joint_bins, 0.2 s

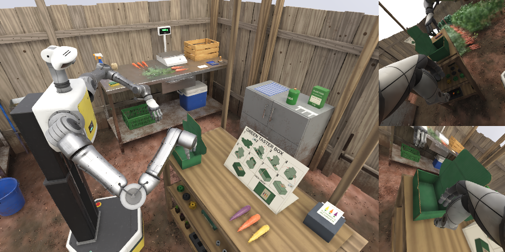R joints 38 38 -27 108 70 -77 -19, 631 -136 1001, 4 7 -100, 35 94 8, 43, tips 14 21 135, 25 81 135, 7 81 136, -11 81 131. L joints 9 85 -29 128 95 -33 -31, 469 331 962, 8 -15 -99, -48 86 -17, 47, tips 13 -19 134, 25 -82 135, 6 -83 135, -12 -83 131. Torso joints 811. Base. Camera 443 -1024 1822, 17 80 -57, 98 -21 0

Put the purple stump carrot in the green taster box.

120 128 130 140 108 132 157 107 128 128 128 128 128 128 128 128 128 128 128 128 128 128 128 128 128 128 128 116 128 128 128 128 128 128 128 128 128 128 128 128 128 128 128 128
